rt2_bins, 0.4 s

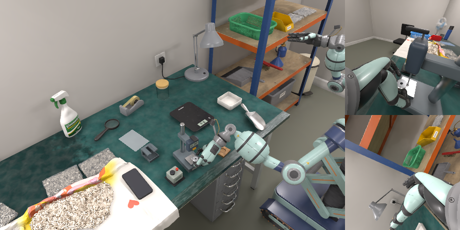R 555 -91 376, 61 79 4, 77 -58 -26, 96, tips 15 -12 123, 21 106 124, 4 106 125, -13 107 122. L 511 715 46, 57 33 -75, 51 -86 0, 26, tips 16 -18 106, 16 -74 108, 6 -44 72, -10 -41 64. Camera -94 1339 1072, 58 -48 -65, -66 -75 -4

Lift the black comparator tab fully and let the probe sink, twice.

0 128 128 128 128 128 128 0 128 128 128 128 128 128 128 128 128 128 128 128 125 128 139 129 124 127 184 128 128 128 128 128 128 128 128 129 128 129 129
